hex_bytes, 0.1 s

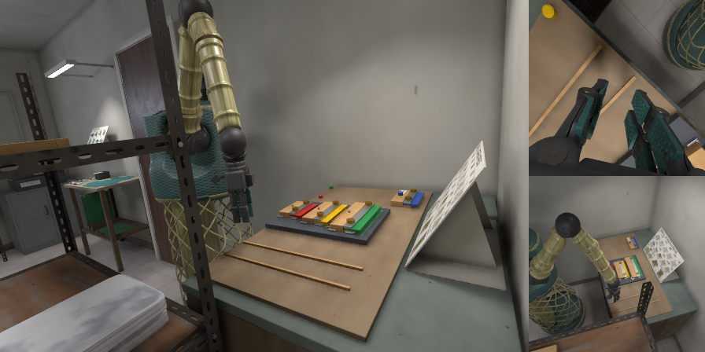R -101 278 827, 1 100 1, 20 -1 98, 35. Camera 404, -2 19 98, 99 12 0

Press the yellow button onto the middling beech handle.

8BB6DC8058008067CAB04
